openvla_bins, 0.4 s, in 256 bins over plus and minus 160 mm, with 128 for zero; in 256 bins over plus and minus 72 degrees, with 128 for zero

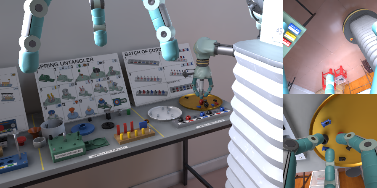R 298 3 1354, 5 94 34, 26 -34 90, 25, tips 0 -21 146, 17 10 146, -17 10 146. L -47 -54 318, 5 94 34, -15 -33 93, 142, tips 0 82 147, 71 -41 147, -71 -41 147. Base. Camera 553, -5 -94 -34

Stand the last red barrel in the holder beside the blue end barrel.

132 122 144 130 169 143 45 128 128 128 128 128 128 128 128 128 128 128 128 128 128 128 255 128 128 128 128 128 128 128 128 128 128 128 128
